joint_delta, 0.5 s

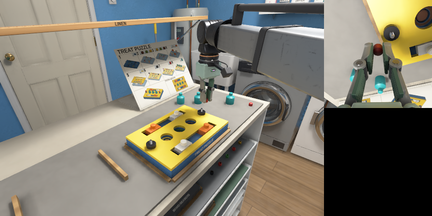R joints 32 93 140 140 0 -93 -13, 675 -394 109, 0 0 -100, 33 94 0, 14. Torso joints 668. Camera 355 143 387, 64 -61 -46, -71 -71 -4

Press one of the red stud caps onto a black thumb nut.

R483495493493502502446486
